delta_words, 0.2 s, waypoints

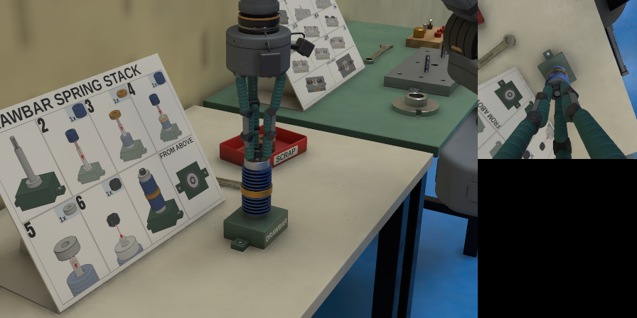R 29 470 1081, -1 100 0, 96 0 -28, 18. Camera 631, 0 41 91, 100 0 0

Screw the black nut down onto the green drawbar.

R near 1 tipnear 1 cw 28 close 18
